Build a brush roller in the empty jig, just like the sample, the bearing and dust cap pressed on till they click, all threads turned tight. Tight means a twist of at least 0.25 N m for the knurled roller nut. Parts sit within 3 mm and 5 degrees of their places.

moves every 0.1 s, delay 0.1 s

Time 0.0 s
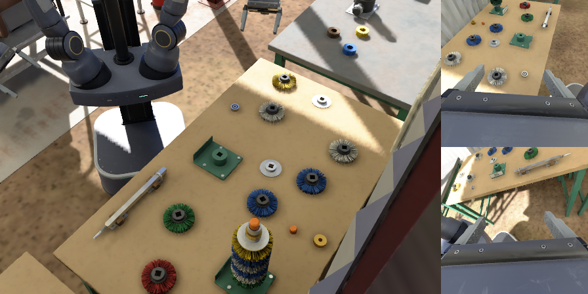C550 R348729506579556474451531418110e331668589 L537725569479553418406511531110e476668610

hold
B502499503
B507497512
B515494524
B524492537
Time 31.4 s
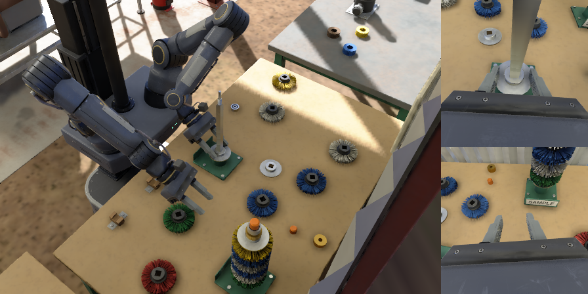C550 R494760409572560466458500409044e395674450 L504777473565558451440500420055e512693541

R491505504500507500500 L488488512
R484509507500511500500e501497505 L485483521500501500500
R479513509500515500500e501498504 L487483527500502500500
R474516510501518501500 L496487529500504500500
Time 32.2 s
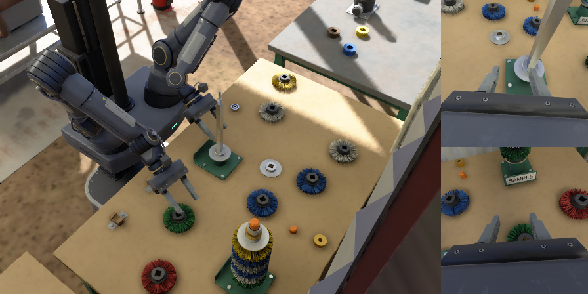C550 R479770415554561442427500432055e398673453 L505770487560558445432501426055e508684560

R477514510500516500500 L551496496500511501500
R482511508500513500500 L554496493500511501500
R487507504500509500500 L553496492500511501500
R493503502 L549496492500511500500
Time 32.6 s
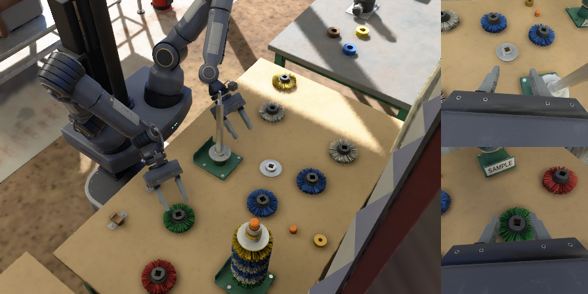C550 R470776419540562433414500449055e404674452 L526769485550560437422500438055e507683579

R497500501 L545496492500510500500
L533498493500507500500
L522498495500505500500
L511498497
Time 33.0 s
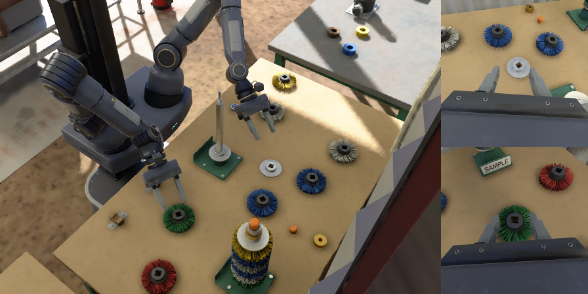C550 R469776419539562432413500450055e405674452 L543768482542560432415500448055e509684584

hold
hold
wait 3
R500500501
hold
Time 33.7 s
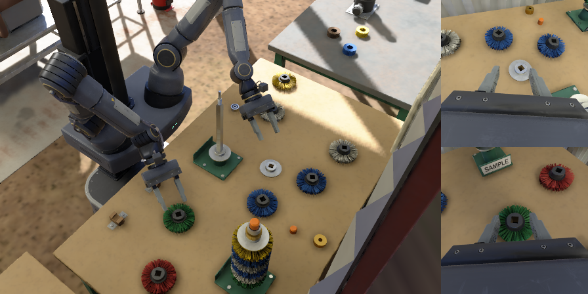C550 R469776419539562432413500450055e405674452 L545768482541560431414500449055e509685583

hold
hold
R501505497
R503511494
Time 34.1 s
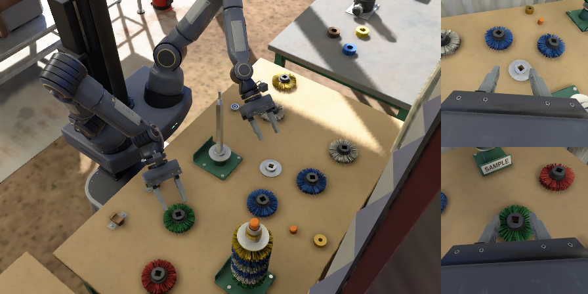C550 R469777419539562432413500450055e405674452 L545768482541560431414500449055e509685583

R505516492
R505516492
R503515494
R502511497
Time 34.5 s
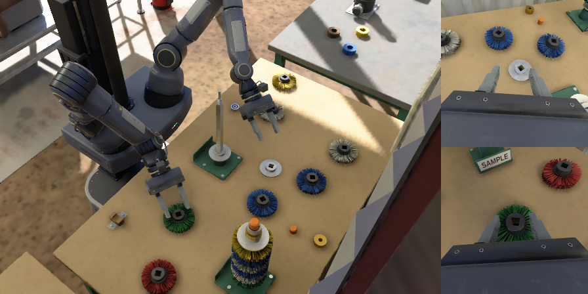C550 R471783416539562432413500450055e411678447 L545768482541560431414500449055e509685583

R501506499
hold
hold
R499499501500500500470
hold
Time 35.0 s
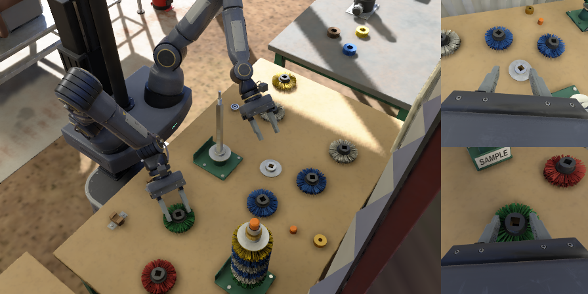C550 R472786415539562432413500450055e414680444 L545768482541560431414500449055e509685583

hold
hold
hold
hold
hold
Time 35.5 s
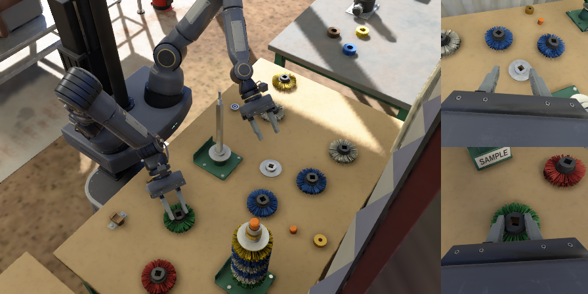C550 R472786416539562432413500450036e414680445 L545768482541560431414500449055e509685583

hold
R500490500
R500479501
R502466506500499500500
R505457511500497500500
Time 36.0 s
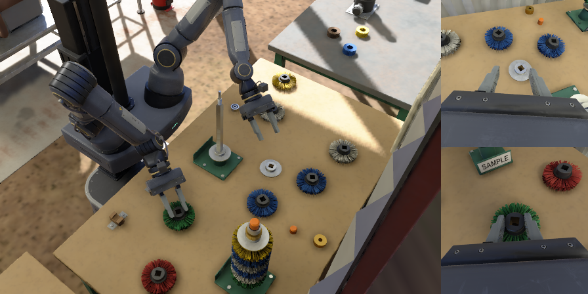C550 R472780416539562432413500450036e411678447 L545768482541560431414500449055e509685583

R509451516500495500500
R511449519500494500500
R512450521500493500500
R512449523500492500500
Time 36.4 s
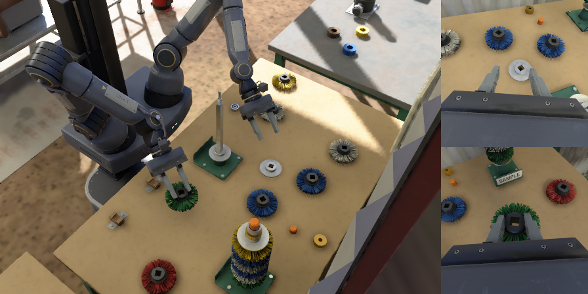C550 R476760422544562435417500444036e395671458 L545768482541560431414500449055e509685583

R512451522500492500500
R512451522500493500500
R513450524500492500500
R513451525500492500500
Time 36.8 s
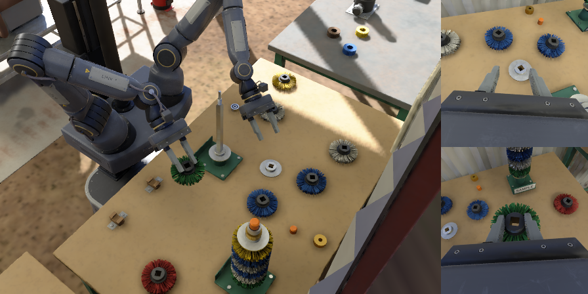C550 R481740432550562440423500436036e382670465 L545768482541560431414500449055e509685583

R513451525500492500500
R513453526500492500500
R514452527500491500500
R515453528500491500500
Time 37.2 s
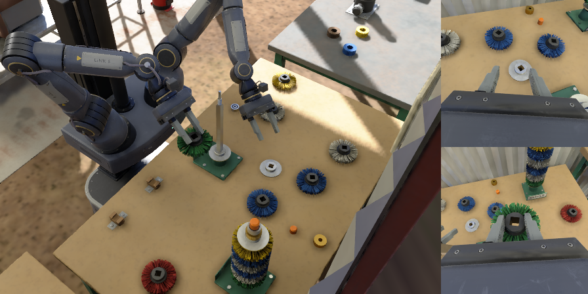C550 R487720442557562446432500427036e377670467 L545768482541560431414500449055e509685583

R517455530500491499500
R518458533500491499500
R518462536499490500500
R520467539499489500500
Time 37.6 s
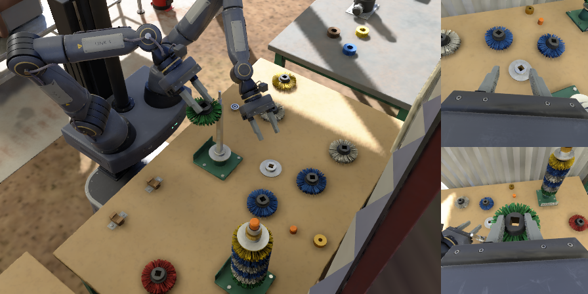C550 R494702455564562455442500419036e379670466 L545768482541560431414500449055e509685583

R521480540500489499500
R519494537500490499500
R514504528500493500500
R508508518500496500500
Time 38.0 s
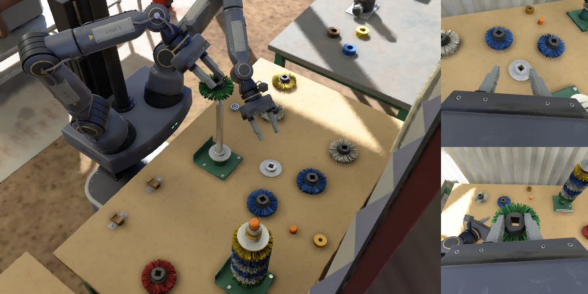C550 R503696471570562464454500411036e388669465 L545768482541560431414500449055e509685583

R504507508
R500503503500499499500
hold
hold
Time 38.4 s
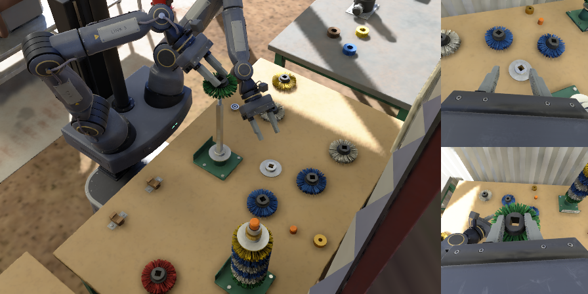C550 R505698474571562466457500410036e391669465 L545768482541560431414500449055e509685583

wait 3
R498499500
hold
hold
R499499500
hold
R499505500
R499514500
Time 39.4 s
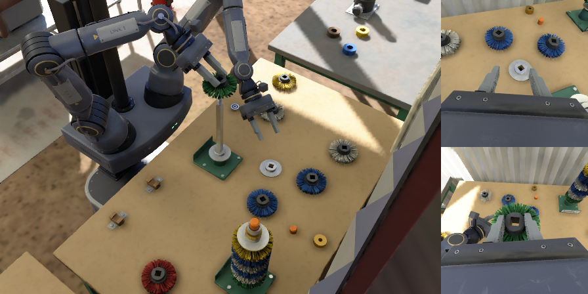C550 R504698474571562466457500410036e390669465 L545768482541560431414500449055e509685583

R499525500
R499533500
R499534500
R499527500
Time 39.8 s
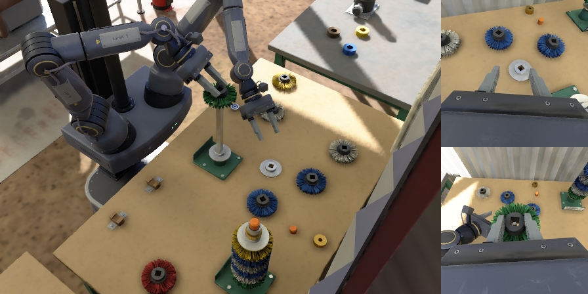C550 R504710474571562466457500410036e390669465 L545768482541560431414500449055e509685583

R499525501
R498528501
R499538500
R499547500
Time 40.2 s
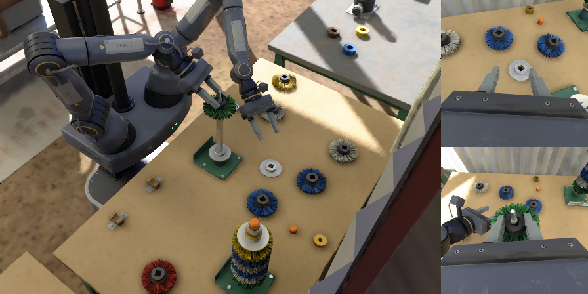C550 R504721474571562466457500410036e391669465 L545768482541560431414500449055e509685583

R499554500
R499558501
R499559501
R499558501
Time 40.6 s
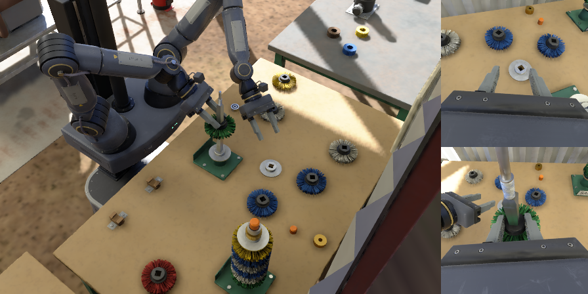C550 R505744474571562466457500410036e400669464 L545768482541560431414500449055e509685583

R498551500
R499542500
R499530500
R499521500
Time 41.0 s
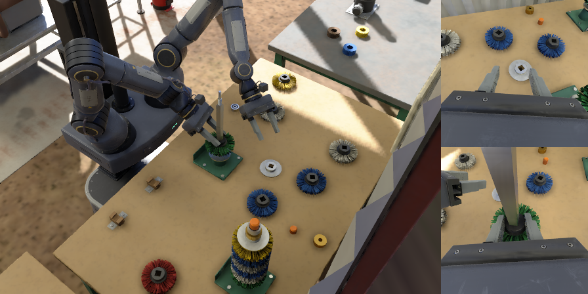C550 R504765474571562466457500410036e416671463 L545768482541560431414500449055e509685583

R499511500500500500519
R499504500
hold
hold
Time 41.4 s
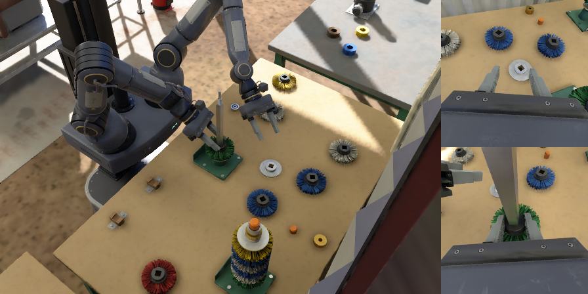C550 R504769474571562466457500410036e422673462 L545768482541560431414500449055e509685583

hold
hold
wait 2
R492494503 L508501501500497500500
R484487505 L519502501500494500500
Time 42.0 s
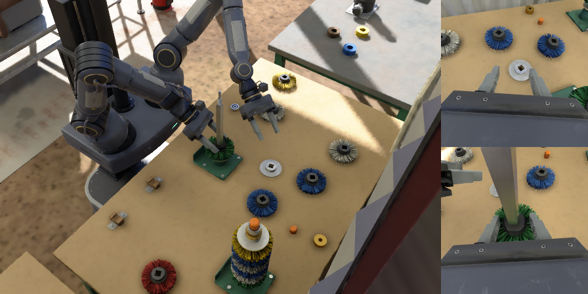C550 R504769474571562466457500410055e422673462 L545768482541560431414500449055e509685583

R476482500500499500500 L533503501499490499500
R472482491500498500500 L543504502499487498500
R475488478500496500500 L551506503499485498500
R484493467500495500500 L554506503499484498500e520518488
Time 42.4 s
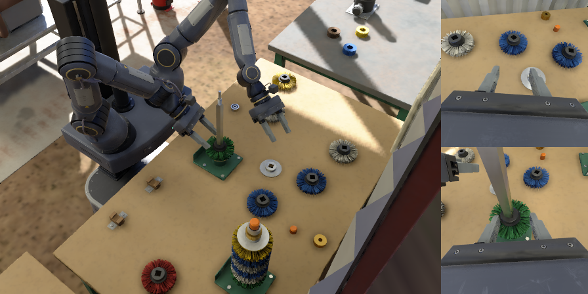C550 R496763473571562467458500409055e409670463 L558769482550559437421500438055e513688580

R498497457500494499500 L556507503499483498500
R511498452500493499500 L555507504499483499500
R520498449500493499500 L555507504499483499500
R524498450499493500500 L554506504499483498500
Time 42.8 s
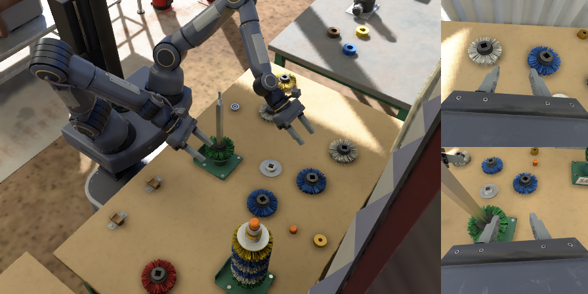C550 R494761457575561474466501406055e396670460 L581773483564558450438500422055e521695574

R525498454499494500500 L550505504499484498500
R525498459500495499500 L545504503498486498500
R520498470500496499500 L534503503499489498500
R514498480500497499500 L523502502499492499500
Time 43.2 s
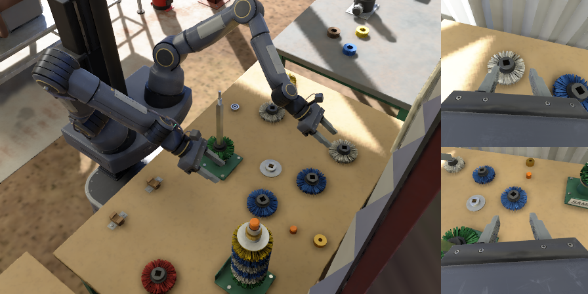C550 R505761437577561480475500403055e401673453 L602775484575556464457500410055e527703566

R506498491 L511500501
R501499497
L499499501500500499500
hold
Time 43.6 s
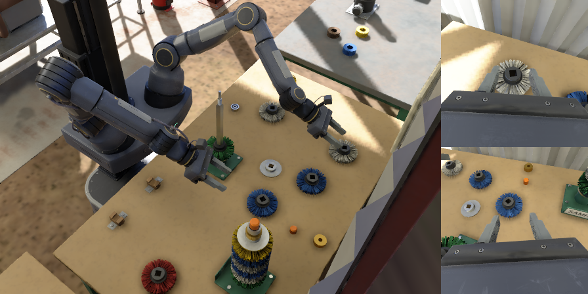C550 R508761431578560482477500403055e402675449 L609776485578555469463500407055e529707563

L499499500
hold
hold
R500499501
R500499502
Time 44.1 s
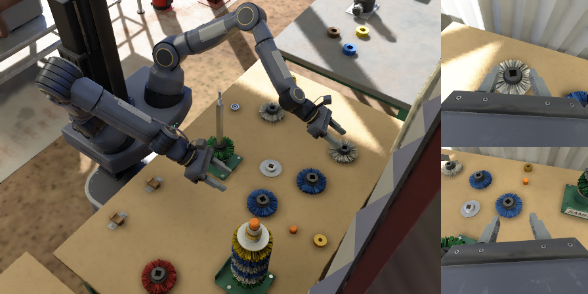C550 R509760431578560482477500403055e403675449 L609776485578554469464500407055e529707563

hold
hold
hold
L503504499
L507510498
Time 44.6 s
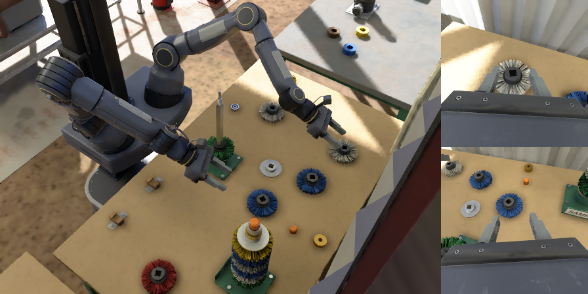C550 R509760432578560482477500403055e403675449 L609776485578554469463500407055e529707563

L509516497
L509516498
L507514498
L504510499
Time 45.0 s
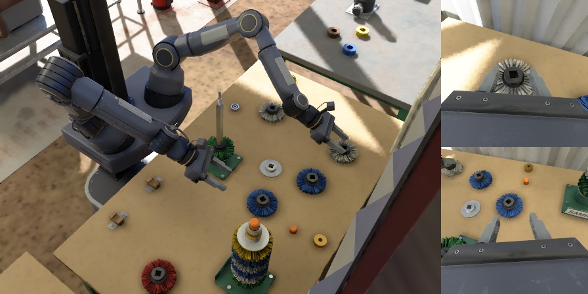C550 R509760432578560482477500403055e403675449 L613783484578554469464500407055e531712560

L502506500
hold
hold
L499499500500500500470
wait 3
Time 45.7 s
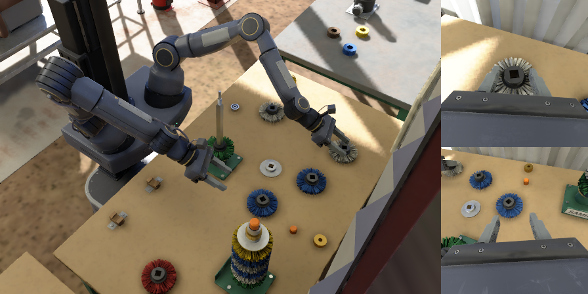C550 R509760432578560482477500403055e403675449 L614785483578554469463500407055e532714559

hold
hold
hold
hold
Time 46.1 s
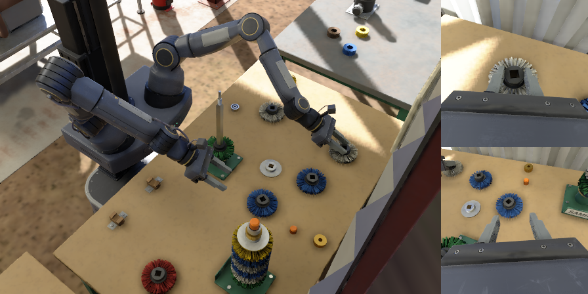C550 R509760432578560482477500403055e403675449 L614785483578554469463500407036e532714559

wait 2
L499489501
L496478500
L489465499500501500500
L480459498500503500500
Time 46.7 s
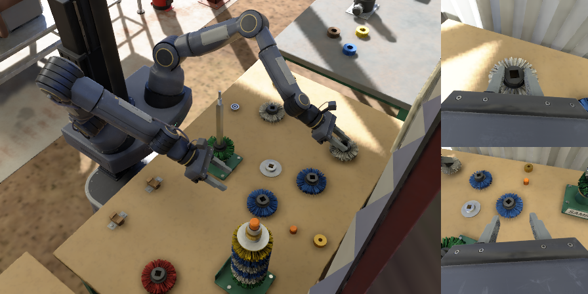C550 R509760432578560482477500403055e403675449 L613780483578554469463500407036e531712560

L471454497500504500500
L464457497500504500500
L461458496500505500500
L461458496500505500500
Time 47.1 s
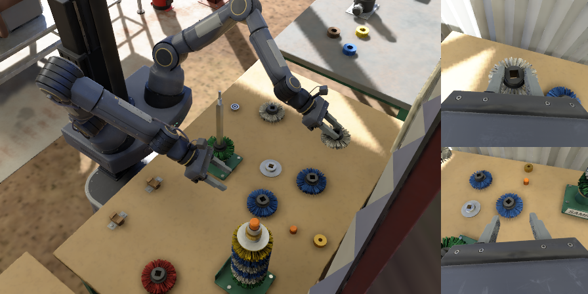C550 R509760432578560482477501403055e403675449 L601762482576554465458500409036e524699565

L460458496500505500500
L460458496500505500500
L459458496500505500500
L459459496500506500500
